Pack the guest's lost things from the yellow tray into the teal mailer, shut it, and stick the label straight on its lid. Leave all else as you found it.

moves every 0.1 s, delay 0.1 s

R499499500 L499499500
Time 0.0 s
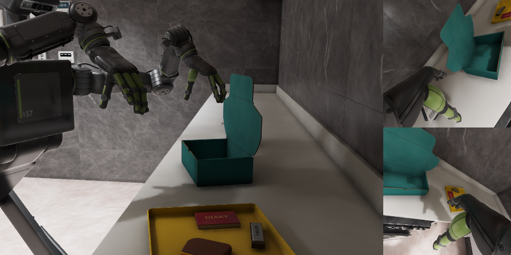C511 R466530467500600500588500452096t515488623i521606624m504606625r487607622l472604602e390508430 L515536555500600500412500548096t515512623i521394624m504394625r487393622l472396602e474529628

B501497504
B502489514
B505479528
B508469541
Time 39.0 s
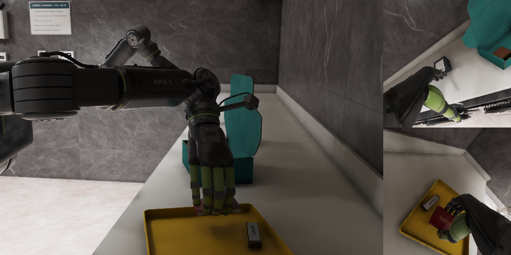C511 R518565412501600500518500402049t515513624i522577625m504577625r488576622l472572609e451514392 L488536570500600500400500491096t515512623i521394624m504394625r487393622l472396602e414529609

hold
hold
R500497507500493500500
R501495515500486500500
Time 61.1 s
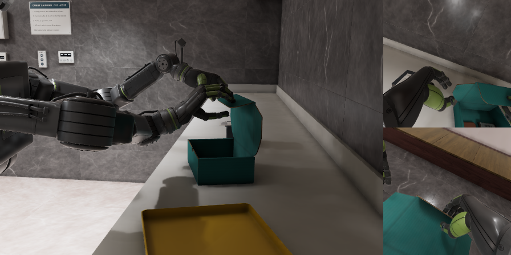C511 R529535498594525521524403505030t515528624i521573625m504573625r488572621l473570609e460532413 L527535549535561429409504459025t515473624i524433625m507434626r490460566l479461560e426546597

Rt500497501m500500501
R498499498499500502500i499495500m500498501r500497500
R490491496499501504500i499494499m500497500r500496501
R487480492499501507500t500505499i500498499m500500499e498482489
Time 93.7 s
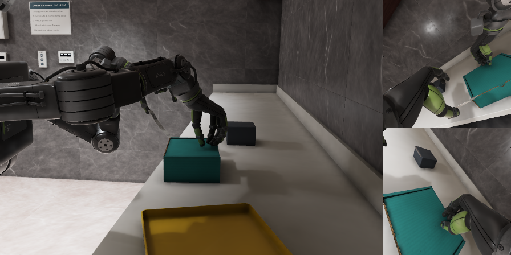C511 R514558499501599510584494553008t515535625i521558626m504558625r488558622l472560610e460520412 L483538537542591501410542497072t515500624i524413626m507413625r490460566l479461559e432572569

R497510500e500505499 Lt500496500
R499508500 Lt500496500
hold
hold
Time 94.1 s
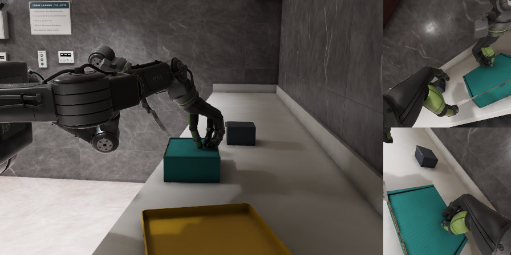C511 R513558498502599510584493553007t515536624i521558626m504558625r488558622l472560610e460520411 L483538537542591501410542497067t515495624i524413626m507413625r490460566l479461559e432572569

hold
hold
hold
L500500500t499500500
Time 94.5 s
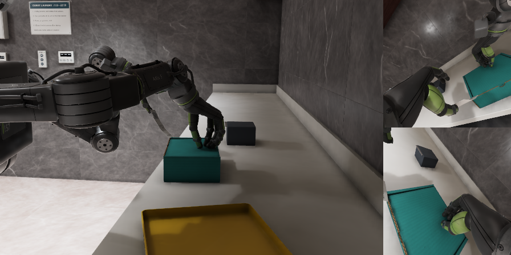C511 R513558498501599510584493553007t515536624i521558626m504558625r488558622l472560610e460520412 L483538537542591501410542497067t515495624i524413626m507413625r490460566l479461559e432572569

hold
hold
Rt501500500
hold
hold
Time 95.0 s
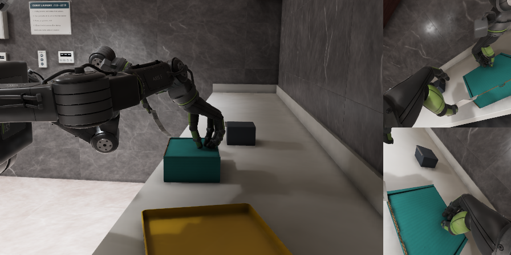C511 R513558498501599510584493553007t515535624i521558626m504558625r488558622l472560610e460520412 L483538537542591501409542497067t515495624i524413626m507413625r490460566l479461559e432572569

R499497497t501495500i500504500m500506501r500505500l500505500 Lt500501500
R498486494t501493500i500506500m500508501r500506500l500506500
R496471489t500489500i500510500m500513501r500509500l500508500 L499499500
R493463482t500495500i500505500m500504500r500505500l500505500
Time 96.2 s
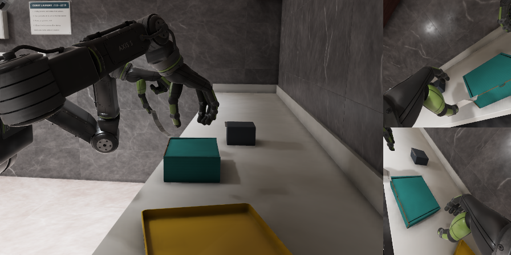C511 R503536462501599510585493553051t515514624i521580626m504580625r488580622l472583609e444514382 L483538537542591501409542497067t515495624i524413626m507413625r490460566l479461559e431572569

R494493484l500502500
R497496493
hold
hold
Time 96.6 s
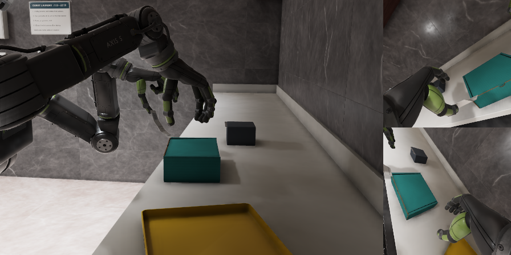C511 R502534457501599510584494553055t515512624i521582626m504582625r488583622l472584609e442514379 L483538537542591501409542497067t515495624i524413626m507413625r490460566l479461559e431572569

Lt500501500
hold
R499499500
hold
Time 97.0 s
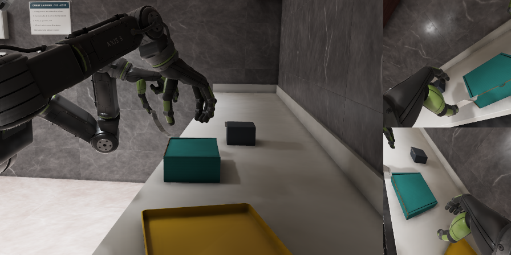C511 R502534457501600510584494553055t515512624i521582626m504582625r488583622l472584609e442514379 L483538537542591501409542497068t515496624i524413626m507413625r490460566l479461559e431572569

hold
L498499501
Lt499500500
hold
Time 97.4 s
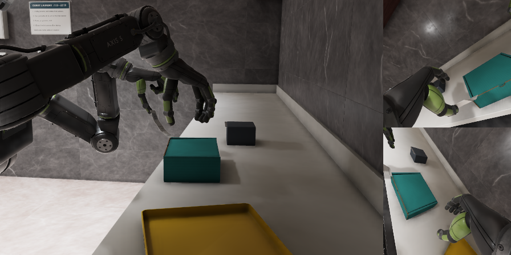C511 R502534457501600510584494553055t515512624i521582626m504582625r488583622l472584609e442514379 L483538537542591501409542497068t515496624i524413626m507413625r490460566l479461559e431572569

hold
R495505516501505497500 L500500501498502500500t500495500i500503500m500505500
R491512533502509494500e508498510 L500500501496504500500t501489500i500509500m500511500
R488516545502511492500e514497518 L500501501495504500500t501488500i500511500m500512500
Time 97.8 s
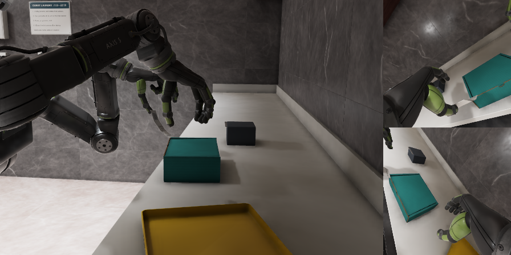C511 R500537463505599511588490547056t515512624i521582626m504582625r488583622l472585609e443513381 L483538537542591498409542498059t515491624i524417626m507418625r490460566l479461559e431573569

R487517549503513491500e519499526 L499501501495504499500t500489500i500511500m500509500
R486519551503514491500e524501535 L500501501495504499500t500501500i500502500m500501500e493506503
R486519551503514491500e526502544 L500501501495504500500t500499499i499499499m500500499r500500499l500500499
R486518551503513490500e526503551 L500501501495504500500t500495499i499500499m500501499r500500497l500500498e493504505
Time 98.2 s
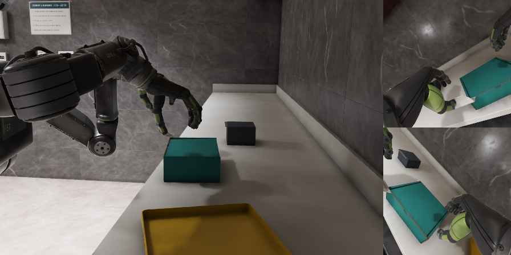C511 R495546488522597513593475526056t515512624i521582626m504583625r488583622l472585609e453513396 L484540537542590487409542501044t515484624i523424625m507425625r490460565l479461559e428576570

R487519549503513491500e523505556 L500501501496504499500t501489499i499504499m500504499l501500497
R490522538503510493500 Lr500500497
R494525525502507495500 L499500500499500500500t501489498i500508499m499508499r500500497l501499497
R499523511501504497500 L499499498t500491498i500508499m499508499r500500497
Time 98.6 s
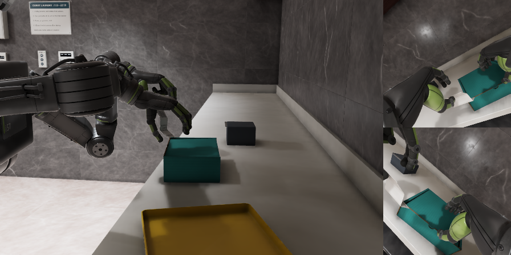C511 R492555502532594512593466513056t515512624i521582626m504583625r488583622l472585609e460517416 L484540538542589484410543502028t516473623i523430624m506430624r490460562l479461556e426577571

R502520502 Li500507499m500507499r500500497l500500498
R504514498 Lt500495500i500505500m500505500r500499497l500500498
R504508499 Lt500496500i500504500m500504500l500500498
R502503499 Lt500496500i500504500m500504500r500499498l500499498
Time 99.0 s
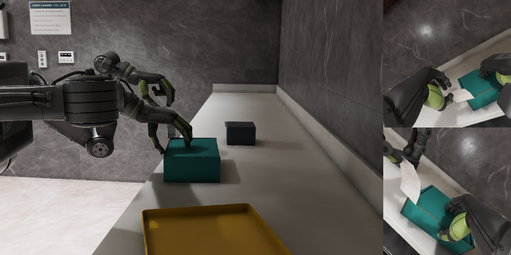C511 R494562503533594512593466512056t515512624i521582626m504583625r488583622l472585609e461522417 L484540537542589484410543501012t516465622i523438624m506438623r490459558l479460553e426577571

Lt500495499i500505499m500505499
Lt500499500i500503500m500503500r499499498l500499499
Rm500499500 Lt500498500i500502500m500502500l500499499
Lt500498499i500501500m500501500r500499499
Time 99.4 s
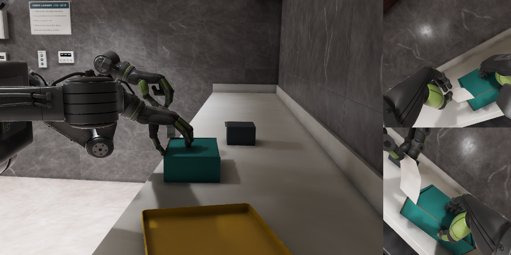C511 R494562503533594512593465512056t515512624i521582626m504582625r488583622l472585609e461522417 L484540537542589484410543501004t516461622i523442624m506443623r490458556l478459551e426577571

Lt500495499i500503500m500503500r500498499
Li500504499m500503499
Lm500503500
Rm500499501 Lt500497499i499503499m500503499
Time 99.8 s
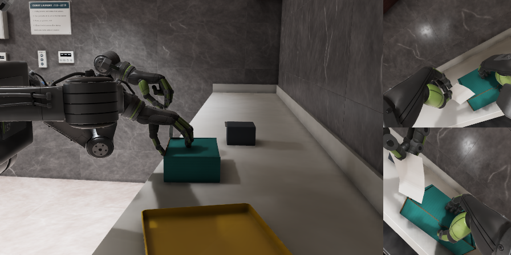C511 R494562503533594512593465512056t515512624i521582626m504582625r488583622l472585609e461522417 L484540537542589484410543501000t516458621i523445623m506445623r490457556l478459551e426577571

Li499503500
Lt500496499m500503499
hold
Lt500495499i500503499
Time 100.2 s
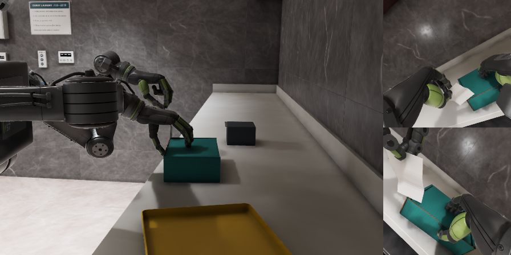C511 R494562503533593512593465512055t515512624i521582626m504582626r488583622l472585609e461522417 L484540537542589484410543501000t516458621i523445624m506446623r490457556l478459551e426577571

Li500504499
Lm500503499
L499499498t500494498m500504499
Li499504499
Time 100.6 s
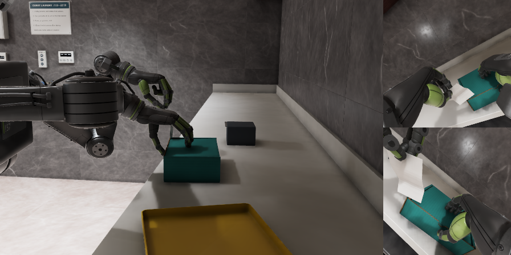C511 R494562503533593512593465512055t515512624i521582626m504582626r488583622l472585609e461522417 L484540537542589484410543501000t516458622i523446624m506447624r490457556l478459551e426577570

Rm501499500
L500499499t501493498i499505499
Lm499504499
Lt501492497
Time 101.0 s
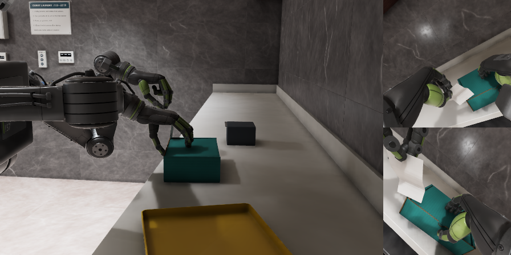C511 R494562503533593512593465512055t515512624i521582626m505582625r488583622l472585609e461522417 L484540537542589484410543501000t516458622i523446625m506447624r490457556l478459551e426577570

L498496500t501491497i499505498m500505498
R500501500 L496493501e502493507
Rm499500500 L495490501500501500500e504489511
R500502499 L494488501m499505498e505487511
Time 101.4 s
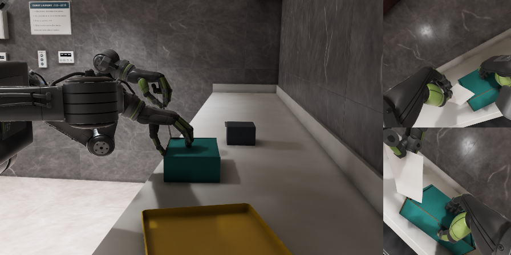C511 R494562503534593512593465512055t515512624i521582626m504581625r488583622l472585609e461522417 L483538537542589484410543502000t516458622i523446625m507448624r490457556l478459551e427574573

R503502498 L498484500500500498500i499506498e506484511
R508502497500499501500 L504479499501499496500e507481513
R514502496500498501500 L510483497502498493500e504486511
R519502495500497501500 L515491496502497489500e497500505
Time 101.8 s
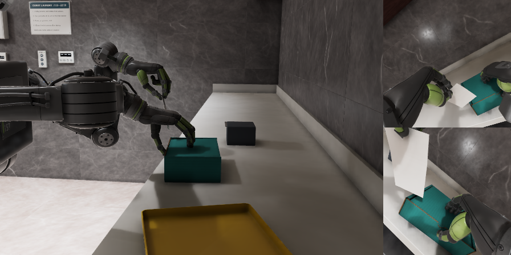C511 R497562502533593513593465514057t516509624i521582626m504580624r488583622l472585609e461522416 L485530537548587486412548501000t516458622i523447625m506448625r490457556l478459551e430568578

R521502494500497501500t499503500m500502501 L518498495502496488500e493509500
R522502494500497500500t499503500m500501501r500496500l500496500 L519500495502496488500e491513497
R521502494500497500500t499508500i500497500m500499501r500494500l500494500 L518501495502497488500
R520502494500497500500t500514500i500495500m500496500 L517501496502497488500
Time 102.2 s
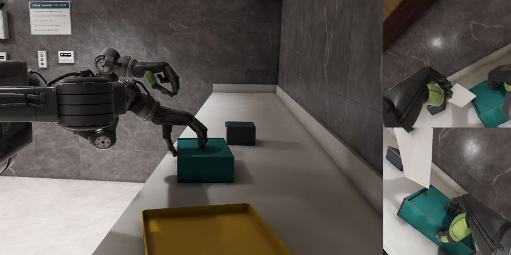C511 R505562501532594514592465518059t516508624i521582626m504582625r488579622l473581609e460522413 L493530536563577491422563499000t516458623i523447625m506448625r490457556l478459551e426572577

R514495495t500518499i500493499m500495499 L516501494502497488500
R506483497500499501500e499490498 L516501489502497488500
R505472493500498503500t500514498i500494499m500493500r500496500l500496500e497482494 L516501479502496487500
R512470482498496506500t500510498i500493499m500493500r500493500l500494500e494480486 L516502466502496486500
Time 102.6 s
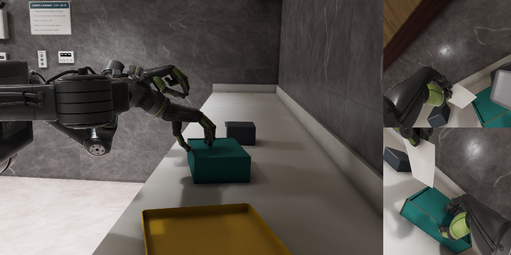C511 R510555498529595514592469522032t516527623i521573625m504575625r488574622l473576609e459518410 L503531530578563498437578497000t516458623i523447625m506448625r490457556l478459551e424578572

R522476472497493510500t500505499m500494500r500493500l500493500e492484481 L516505455502496485500
R531480466497491512500t500506499i500494500m500494500r500494500l500494500 L516505449502496486500e503514460
R533485465497491513500t499502502i500494501m500492501r500491500l500491500 L515506449502496488500e508504470
R529488469497491512500t499504502i500492501m500489501r500494500l500495500 L513504455502497489500e512494482
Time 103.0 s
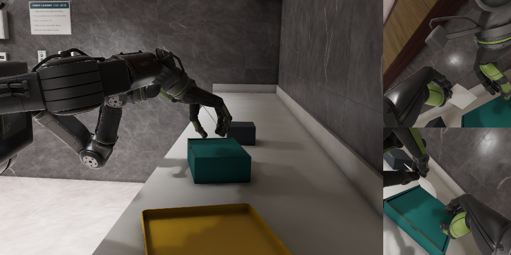C511 R521548486512599512593485533020t516532623i521566625m504568625r488566622l472568609e457513404 L510533511587549503451587497000t516458623i523447625m506448625r490457556l478459551e427583557

R521490478497493509500t499497502i500498501m500498501l500497500 L508503468502498491500e510492490
R510494489498496505500t500503499i500498499m500499499r500495500l500495500 L503501483501499495500e506496494
R502497496t500503500i500496500m500496499 L500499494500500498500
Rt500504499i500497499m500497499l500496500 L499498499500500499500
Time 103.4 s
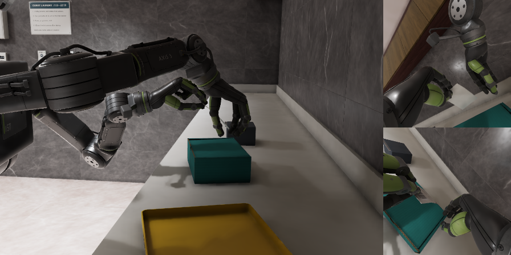C511 R527545479502599510591494540011t515535624i521560625m504561625r488559622l472561609e457512405 L512533501591541506459591498000t516458623i523447625m506448625r490457556l478459551e430581553

R499499501t500507498i500496499m500497499
Rt500501500i500499500m500498500
Rt500501500m500500501
Rt500505499i500497500m500499500 Lt501490496
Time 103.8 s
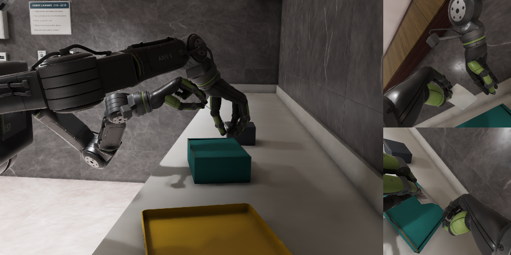C511 R527546479503599510591494540006t515537623i521558625m504559625r488558622l472560609e457512405 L512533501591541506459591498000t516458623i523447625m506448625r490457556l478459551e430581553

Rt500497501i500501500m500501500
Rt500501500i500499500m500499500 L499499503
Rt500495502i500502501m500501501
Rt500503500i500498500m500499500
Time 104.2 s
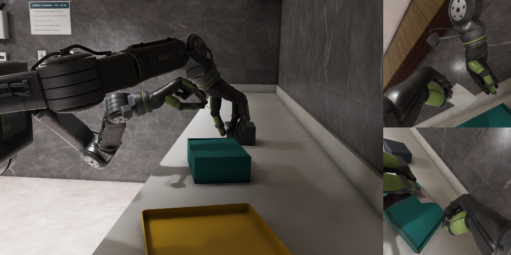C511 R527546479503599510591494540006t515538624i521558625m504559625r488558622l472560609e457512405 L513533502591541506459591498000t516458622i523447625m506448625r490457556l478459551e429581554

Rt501509497i499495498m500497499
Rt500499500i499500500m500499500
R499500501500499500500i500502501 L499500500
R500509507502498501500 L503507500504497500500
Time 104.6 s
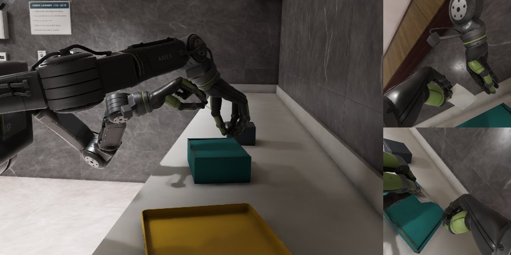C511 R527546479503599510591494540004t515538624i520557625m504558625r488558622l472560609e457512405 L513533502591541506459591498000t516458622i523447625m506448625r490457556l478459551e429581554

R501519514503496502500 L507514500508495500500
R501524517503496502500 L508518500509495501500
R501523516503496501500 L507517501508495501500
R500520509 L504514501505497500500
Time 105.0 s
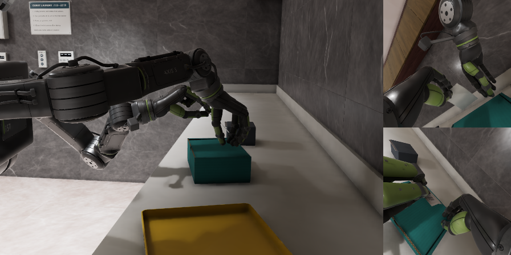C511 R528555486499599515589494545006t515536624i521558625m504558625r488558622l472560609e459519409 L516541502590540518458591506000t516458622i523447625m506448625r490457556l478459551e429582553

R499515503501499500500 L500511500
R499507500501500500500 L498510500
R498504500 L498509500e497502503
L495512500500500501500e495503503
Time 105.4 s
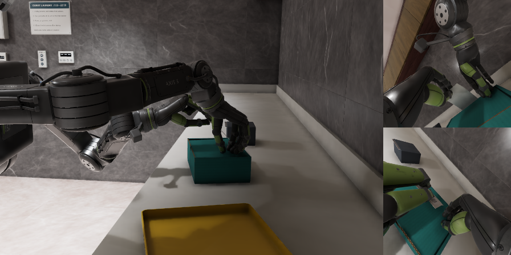C511 R528558487500599516589493546006t515536624i521558625m504557624r488558622l472560609e459521409 L516546502590540519458591507000t516458622i523447625m506448625r490457556l478459551e427583554

L491515500500500503500e492506502
L490517500500500504500e492507501
Rm500501502r499500500 L491516500499500505500e493506500
L494514500499500506500
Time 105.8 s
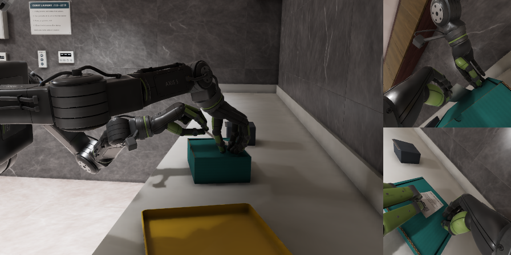C511 R528558487500599516589493546006t515536624i521558625m504557625r487558622l472560609e459521409 L512554502587546519452588506000t516458622i523447625m506448625r490457556l478459551e423586554

R498503500 L496510500500500505500
R498496500m500502502 L500505501500500503500
R498490504r501500500 L502501501
R501488522498501499500 L503499501
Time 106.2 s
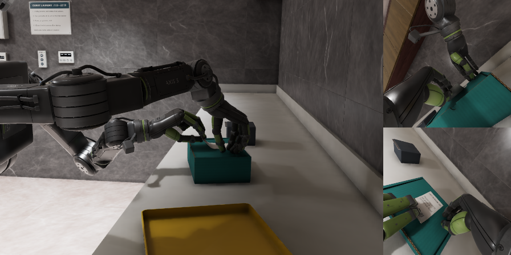C511 R528556488499599515589494545007t515536624i521558625m504559627r487558622l472560609e459520409 L512556502585549519449586506000t516458622i523447625m506448625r490457556l478459551e423587554

R502492540496503498500m500500499e508488540 L502499501
R502500543495503498500m500499499 L501499501
R502506533496502498500
R501509517 L500498500
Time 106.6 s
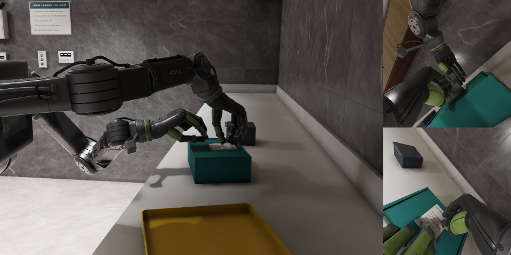C511 R529557503501600510590494543007t515536624i521558625m504558626r488558622l472560609e462517426 L513556502585549519449586506000t516458622i523447625m506447625r490457556l478459551e423586554

R500509505
R499506500
R499506500
hold
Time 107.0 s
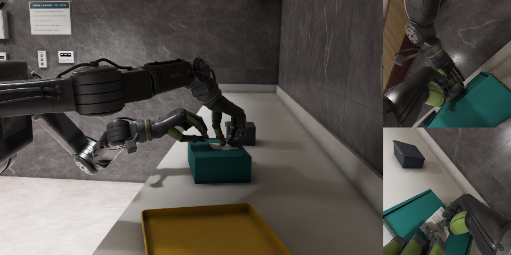C511 R530558504502599510590494543007t515536624i521558625m504557625r488558622l472560609e462518427 L513556502585549519449586506000t516458622i523447625m506448625r490457556l478459551e423586554

hold
Rm500501500 L499499500t500492497i500504498m500504498
Rt499500501 Lt500497499i500501499m500501499
Lt500501500i500499500m500499500
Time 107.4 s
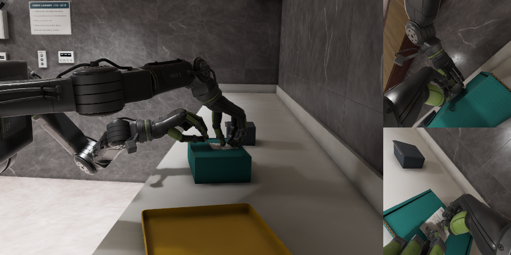C511 R530558504502599510590494543007t515536624i521558625m504557625r488558622l472560609e462518427 L513556502585549519449586506000t516458623i524446625m506447625r490457556l478459551e423586554

Lt500503500i500497500m500497500
Lt500504500i500495500m500495500
hold
hold
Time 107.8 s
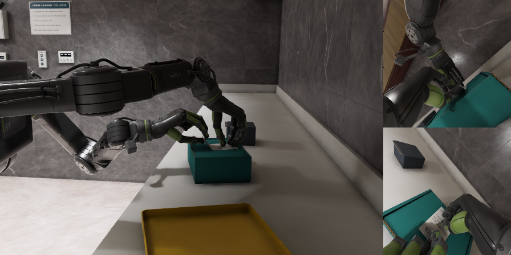C511 R530558504502599510590494543007t515536625i521558625m504558625r488558622l472560609e462518427 L513556502585549519449586506007t517464623i523441625m506442625r490457556l478459551e423586554

Rt500499500
L499499500
Rt500499499 L496498500
L491497499t499500499
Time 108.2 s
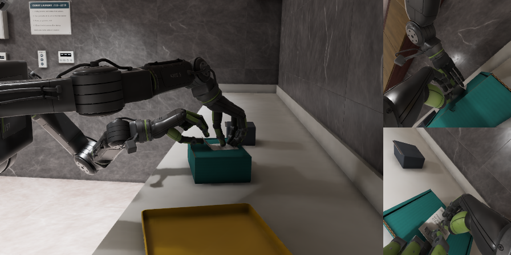C511 R530558505502599510590494543007t515535624i521558625m504558625r488558622l472560609e462518427 L512556502585549519449586506010t517466624i524441625m506442625r490457556l478459551e423586554

L485496499
R498505499 L480494499t499496498
Rt499501500 L476492498t499493497
Rt499506498i500497499m500499500 L474491497t499493498e496504499
